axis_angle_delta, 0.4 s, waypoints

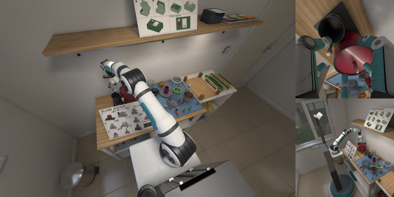R 739 196 231, 2 -14 -99, 1 -99 14, 102, tips 0 -59 146, 56 -18 147, 35 48 147, -35 48 147, -56 -18 146. Base. Head -20 52. Camera 14 163 912, 58 -21 -79, -34 -94 0

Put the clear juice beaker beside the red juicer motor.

position: 3.7 -14.6 1.1; rotation: 0.43 -0.32 0.84 8.1; gripper: 10.3; thumb: 0.0 0.0 0.0; index: 0.1 0.0 0.0; middle: 0.0 0.1 0.0; ring: 0.0 0.1 0.0; little: -0.1 0.0 0.0
base: 0.0 0.0 0.0
